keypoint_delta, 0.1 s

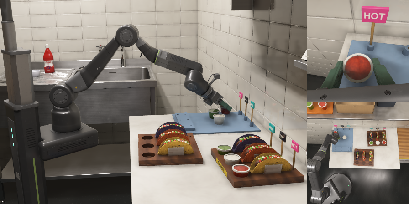R 342 514 1731, 74 63 23, 30 0 -95, 54. Base. Camera 561, -1 27 96, 100 2 0

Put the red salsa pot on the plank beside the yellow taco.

R488471492502501493499501502 B500500500
